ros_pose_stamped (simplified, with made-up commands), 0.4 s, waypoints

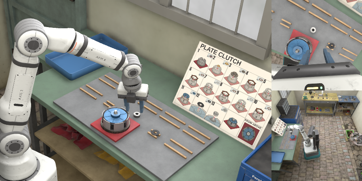R 424 -299 124, 19 -2 -98, 29 -95 8, 46. Base. Camera -766 -903 1176, 72 37 -59, 48 -87 5
pose: {position: {x: 0.4241, y: -0.2987, z: 0.1237}, orientation: {x: 0.984, y: 0.151, z: 0.092, w: 0.024}}
gripper: {position: 0.0456}
base: {forward: 0.0000, left: 0.0000, turn_left: 0.000}

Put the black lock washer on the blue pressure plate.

pose: {position: {x: 0.4402, y: -0.3607, z: 0.1132}, orientation: {x: 0.930, y: 0.364, z: 0.051, w: 0.017}}
base: {forward: -0.0002, left: 0.0000, turn_left: 0.000}
